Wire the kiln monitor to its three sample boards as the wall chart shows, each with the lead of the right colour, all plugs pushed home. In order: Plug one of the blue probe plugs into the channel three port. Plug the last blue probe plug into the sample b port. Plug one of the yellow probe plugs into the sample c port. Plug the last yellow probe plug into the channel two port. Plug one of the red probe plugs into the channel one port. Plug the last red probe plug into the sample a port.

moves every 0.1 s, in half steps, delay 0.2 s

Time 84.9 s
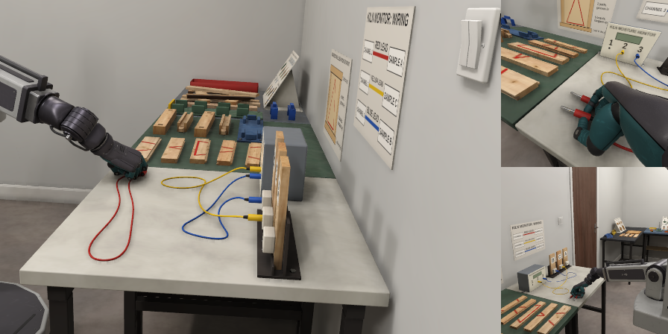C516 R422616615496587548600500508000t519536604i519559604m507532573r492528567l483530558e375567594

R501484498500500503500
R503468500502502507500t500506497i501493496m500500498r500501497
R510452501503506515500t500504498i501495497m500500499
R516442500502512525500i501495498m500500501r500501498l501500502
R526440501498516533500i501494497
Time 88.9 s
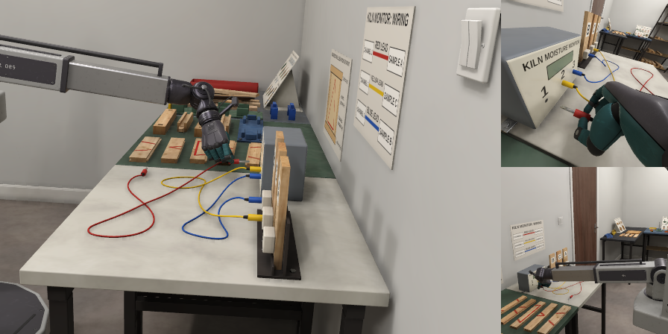C516 R493605622546589499498500400000t518536604i519559604m507532571r492529564l483531557e443558647

R500500494
hold
hold
hold
R511496499500498503500
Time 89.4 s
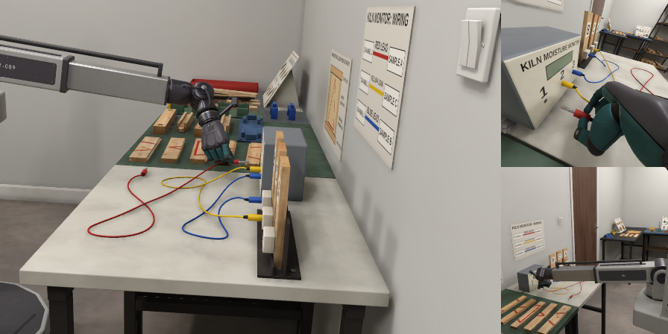C516 R493605621545589499498500400000t518536604i519559604m507532573r492530566l483531559e443559646

R524496499499498504500
R531496500499498504500
R530498499
R525498498
R518498497m500501501r499500500
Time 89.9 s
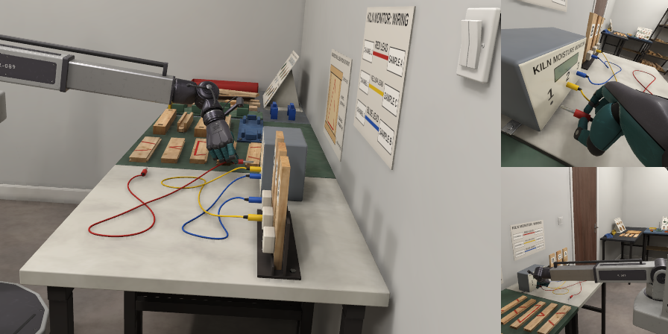C516 R497605621543590499499500400000t518536604i519559604m507532573r492530566l483531559e448558647

R513498498
R510500498
R507500498
hold
hold
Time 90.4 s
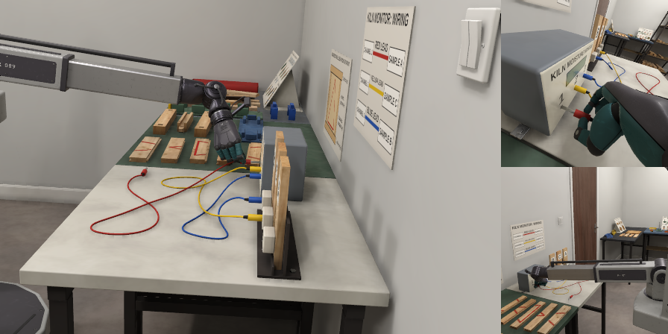C516 R502605621543590499499500400000t518536604i519559604m507533574r492530567l483531559e452558647

hold
hold
hold
R500498500
hold
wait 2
